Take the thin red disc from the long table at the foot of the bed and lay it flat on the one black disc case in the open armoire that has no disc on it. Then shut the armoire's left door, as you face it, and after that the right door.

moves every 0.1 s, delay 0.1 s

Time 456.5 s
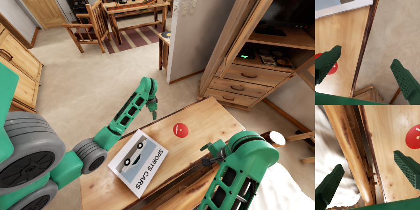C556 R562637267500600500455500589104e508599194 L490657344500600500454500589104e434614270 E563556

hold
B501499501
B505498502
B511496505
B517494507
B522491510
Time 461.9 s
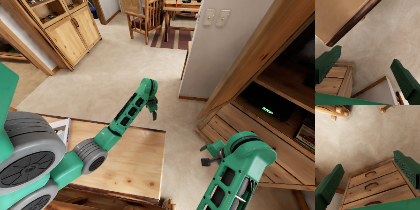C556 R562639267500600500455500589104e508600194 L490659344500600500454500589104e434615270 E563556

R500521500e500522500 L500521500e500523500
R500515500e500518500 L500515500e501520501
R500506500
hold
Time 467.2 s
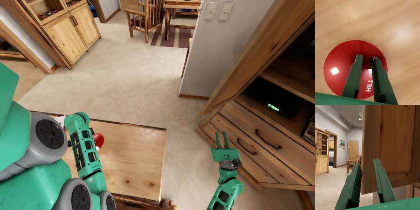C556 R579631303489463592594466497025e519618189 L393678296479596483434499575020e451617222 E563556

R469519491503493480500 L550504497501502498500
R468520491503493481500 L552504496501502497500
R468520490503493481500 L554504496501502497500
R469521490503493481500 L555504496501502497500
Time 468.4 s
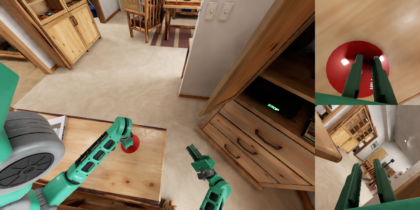C556 R541659290439481577538408507025e518622189 L455678294485598490440499580019e399622236 E563556

R477526483505490481500 L554504497501502498500
R478527482505490482500 L554504496501502498500
R481525482505491484500 L554504496501502498500
R484523484504492486500 L553504497500502498500
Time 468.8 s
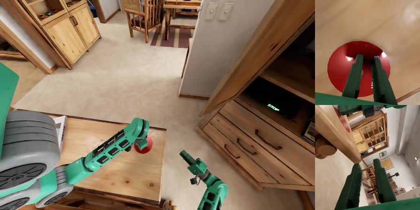C556 R532670283427493568513401503025e518623189 L476678294487599492442499582019e407629251 E563556

R489515488503494489500 L551504497500502498500
R495508493 L548504497501501498500
R498504497500498498500 L540504497
L529504498500501499500
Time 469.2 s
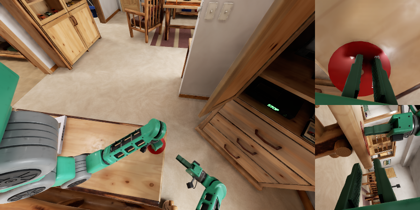C556 R528675279422500562500400500025e517624189 L496678293489599493444499583019e420633261 E563556

L518504499
L508504499
R499500499 L502504499
hold
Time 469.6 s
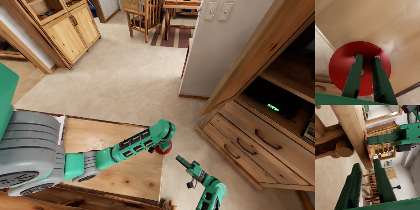C556 R528675280421500562500400500025e517623189 L503678293490599493444500583020e423634262 E563556

hold
hold
R497500503
R492500508
R485500514
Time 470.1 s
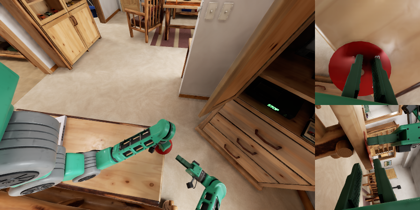C556 R527675280421500562500400500025e517624189 L503678293490599493444500583020e423634262 E563556

R480500519
R480500519
R482500516
R487500511
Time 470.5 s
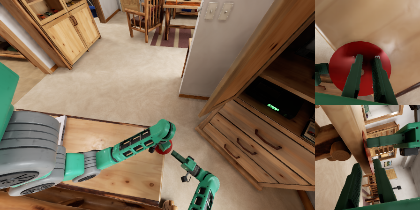C556 R519675288421500561500400500025e513624192 L503678293490599493444500583020e423634262 E563556

R491500507
R495500504
hold
hold
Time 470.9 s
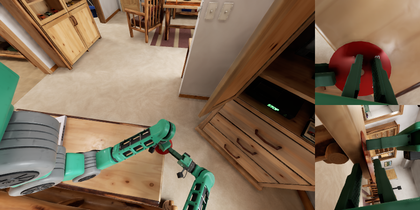C556 R516675291421500562500400500025e512624192 L503678293490599493444500583020e423634262 E563556

R501500499500501500476
hold
R500500499500500500500
hold
